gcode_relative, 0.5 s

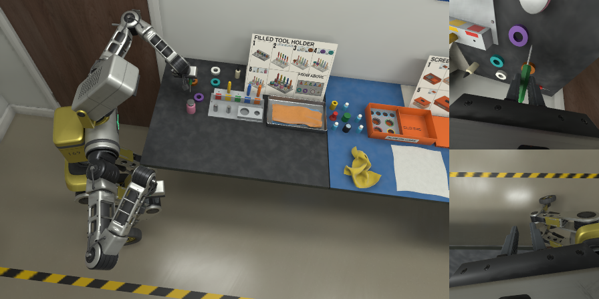R 208 -326 182, 0 0 -100, -100 7 0, 25. L 445 306 122, 27 37 -89, -93 34 -14, 17. Base. Camera 317 -815 1387, 15 48 -87, 98 -20 6

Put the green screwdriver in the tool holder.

T2 G91 G1 X29.2 Y-23.0 Z12.3 A13.3 B-4.3 C-5.2 S0.5
